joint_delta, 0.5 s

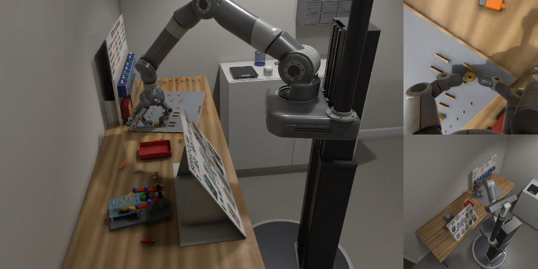R joints 22 55 5 82 -21 52 -58, 656 -206 885, -3 -1 -100, 86 51 -3, 30, tips 0 -28 158, 30 125 157, 0 25 160, -30 124 157. Torso joints 850. Base. Camera 222 1142 1611, 14 -86 -50, -99 -14 -4

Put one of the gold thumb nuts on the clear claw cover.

R500504500501501493503490t500505500i500500500m500495500r500500500 B500500500
